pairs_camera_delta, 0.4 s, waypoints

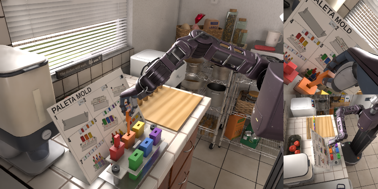R -49 65 780, -6 87 48, -85 -30 44, 7, tips 13 28 104, 20 47 105, 6 49 105, -8 35 47, -18 35 43. Base. Camera 643, 3 -88 -48

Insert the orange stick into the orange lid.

position x=+0 y=+9 z=+6 rotation rx=+0.1 ry=+0.0 rz=+0.0 grip=-7 thumb thumb_x=+3 thumb_y=+17 thumb_z=-6 index index_x=-2 index_y=-9 index_z=-3 middle middle_x=-1 middle_y=-6 middle_z=-3 ring ring_x=+0 ring_y=+0 ring_z=+0 little little_x=+0 little_y=+0 little_z=+0 | base forward=+0 left=+0 turn_left=+0.0
